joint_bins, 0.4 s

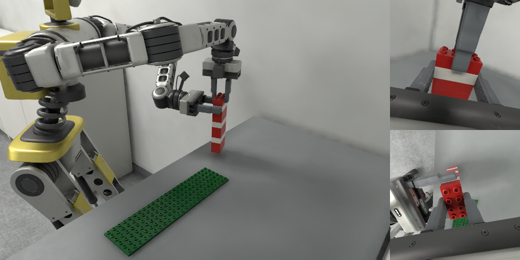R joints 101 3 -99 65 -77 87 -9, 503 24 214, 1 0 -100, 94 -35 1, 31. L joints 79 30 -119 116 147 76 -64, 503 26 184, 94 -35 0, -35 -94 0, 63. Torso joints 404. Base. Camera 410 -898 570, 1 89 -46, 100 -1 1

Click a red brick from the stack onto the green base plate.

131 128 130 127 130 131 127 0 128 128 128 128 128 128 128 123 128 128 128 128
